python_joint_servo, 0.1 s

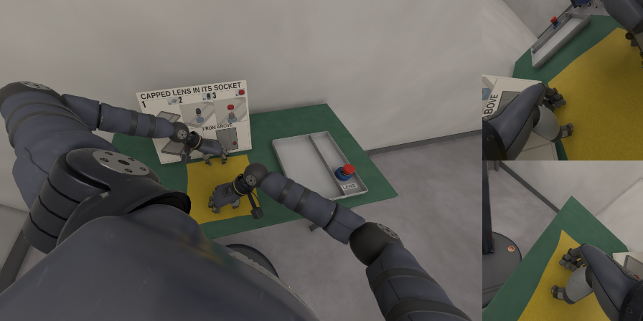R joints 50 -6 -92 85 78 -64 -50, 238 204 20, 0 0 -100, -72 70 -1, 46, tips 15 16 124, 21 77 125, 4 77 125, -12 78 122, -27 80 109. L joints 31 88 -74 111 99 -18 -39, 373 369 20, 0 0 -100, -72 70 0, 43, tips 15 -20 124, 21 -77 125, 4 -78 125, -13 -78 122, -27 -80 109. Torso joints 737. Base. Head 36 56. Camera 108 42 637, 45 33 -83, 58 -81 0
right.servo_j([0.878, -0.113, -1.599, 1.486, 1.356, -1.120, -0.874])
right.gripper.move(0.046)
right.move_thumb(0.015, 0.016, 0.124)
right.move_index(0.021, 0.077, 0.125)
right.move_middle(0.004, 0.077, 0.125)
right.move_ring(-0.012, 0.078, 0.122)
right.move_little(-0.027, 0.080, 0.109)
left.servo_j([0.547, 1.531, -1.290, 1.933, 1.721, -0.310, -0.684])
left.gripper.move(0.043)
left.move_thumb(0.015, -0.020, 0.124)
left.move_index(0.021, -0.077, 0.125)
left.move_middle(0.004, -0.078, 0.125)
left.move_ring(-0.013, -0.078, 0.122)
left.move_little(-0.027, -0.080, 0.109)
torso.move(0.737)
base.move(0.000, 0.000, 0.000)
head.move(0.623, 0.977)

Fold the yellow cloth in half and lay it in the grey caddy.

right.servo_j([0.865, -0.120, -1.607, 1.467, 1.350, -1.111, -0.886])
left.servo_j([0.541, 1.512, -1.294, 1.917, 1.707, -0.303, -0.678])
left.gripper.move(0.045)
left.move_thumb(0.015, -0.016, 0.124)
left.move_middle(0.004, -0.077, 0.125)
